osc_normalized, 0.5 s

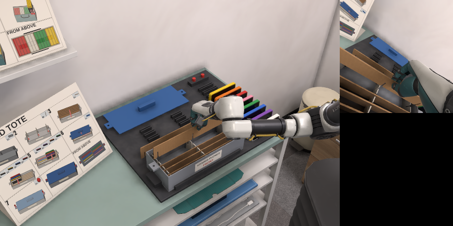R 389 -465 146, 9 -13 -99, 53 -83 16, 0, tips 14 42 124, 24 53 125, 6 54 125, -10 42 56, -22 41 51. Base. Camera 508 535 1106, -1 -75 -67, -100 3 -1

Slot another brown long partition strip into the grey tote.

[-0.001, -0.002, -0.068, 0.000, 0.000, 0.000, 1.00, 0.000, 0.000, 0.000, -0.002, -0.007, -0.007, 0.000, 0.000, 0.000, -0.002, 0.007, -0.007, 0.000, 0.000, 0.000, 0.000, 0.000, 0.000]
